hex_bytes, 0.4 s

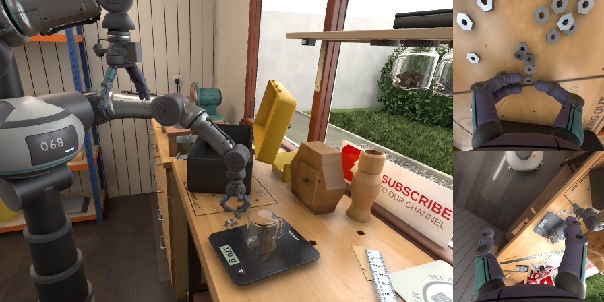R -183 104 510, 0 100 0, 46 0 89, 83, tips 0 -50 96, 8 49 97, -8 49 97. L 38 463 690, 0 100 0, -100 0 -7, 13, tips 0 13 84, 8 -12 85, -8 -12 85. Camera 462, 1 37 93, 100 -3 0

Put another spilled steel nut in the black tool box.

800800800800800800000800800800800800800800800800800800800800800800E978007DA7FD80082C7FF80082E801
